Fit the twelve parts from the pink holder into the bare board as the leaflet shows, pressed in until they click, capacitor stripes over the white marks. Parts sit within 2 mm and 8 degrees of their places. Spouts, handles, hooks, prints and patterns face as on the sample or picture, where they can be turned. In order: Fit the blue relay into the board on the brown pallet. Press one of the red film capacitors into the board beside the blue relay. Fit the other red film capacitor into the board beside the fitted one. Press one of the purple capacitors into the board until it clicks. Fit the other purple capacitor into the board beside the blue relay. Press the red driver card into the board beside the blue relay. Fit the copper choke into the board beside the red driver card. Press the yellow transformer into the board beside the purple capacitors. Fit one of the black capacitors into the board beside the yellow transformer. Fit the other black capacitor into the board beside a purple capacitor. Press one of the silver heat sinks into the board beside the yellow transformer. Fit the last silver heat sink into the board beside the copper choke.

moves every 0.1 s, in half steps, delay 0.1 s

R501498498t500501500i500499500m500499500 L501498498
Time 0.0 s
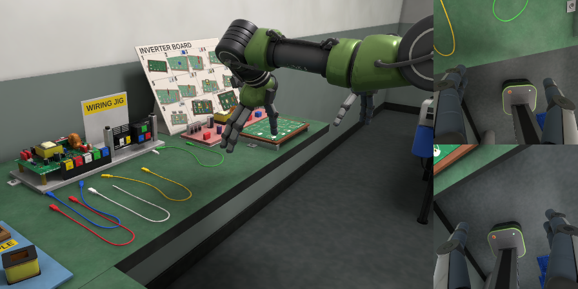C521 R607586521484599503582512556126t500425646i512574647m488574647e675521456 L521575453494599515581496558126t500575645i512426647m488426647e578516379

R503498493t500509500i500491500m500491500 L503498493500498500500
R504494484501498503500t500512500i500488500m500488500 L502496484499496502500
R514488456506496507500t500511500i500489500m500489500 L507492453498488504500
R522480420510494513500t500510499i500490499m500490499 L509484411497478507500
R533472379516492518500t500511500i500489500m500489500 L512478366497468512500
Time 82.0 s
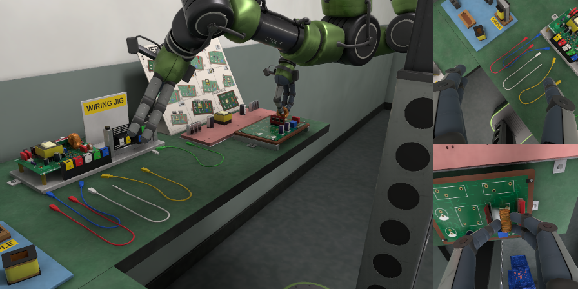C521 R559585551502600503561496579012t500485645i512515647m488515646e631519504 L465552411452587487484506598126t500575645i512426647m488426647e567518446

R500504500501502498500
R500508500
R501510498
R503512499
R502512501
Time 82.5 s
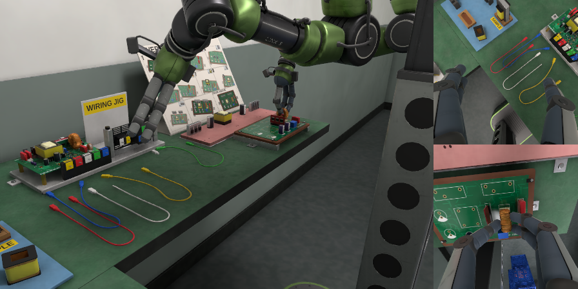C521 R558586551503600504562495578012t500485645i512515647m488515646e630519505 L465552411452587487484506598126t500575645i512426647m488426647e567518446

R502508501
hold
hold
hold
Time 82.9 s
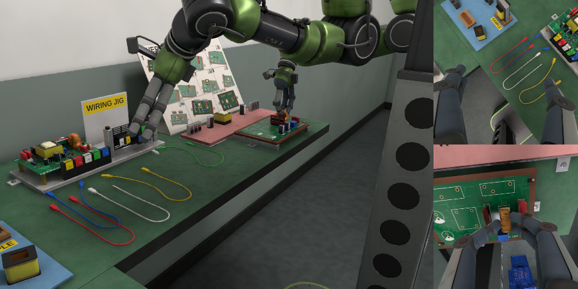C521 R558588551503600504562495578012t500485645i512515647m488515646e630519505 L465552411452587487484506598126t500575645i512426647m488426647e567518446

R501502498t500513495i500488495m500488495
R501506498t500521490i500481491m500481492
R501510498503500499500t500523488i500480490m500480491
R501514498503500497500i500480491
R499520497504500495500t500522489
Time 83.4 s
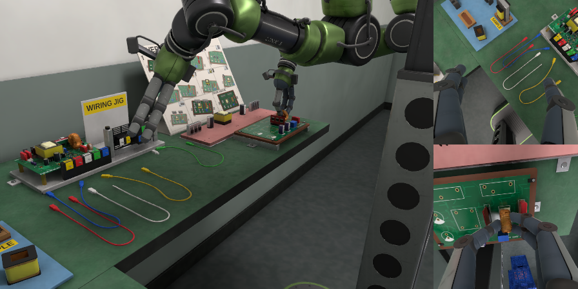C521 R558588551504600504562494578010t500486644i512514646m488514646e630519505 L465552411452587487484506598126t500575645i512426647m488426647e567518446

R499522497503500497500
R499524497503500497500t500523488i500481492m500481492
R501526498
hold
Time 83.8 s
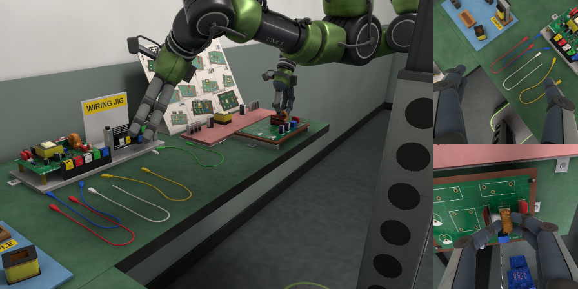C521 R558589551505600507562491578010t500488643i512515646m488515646e631519506 L465552411452586487484506598126t500575645i512426647m488426647e567518446

hold
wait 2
R502514501
R502506501
R502500501
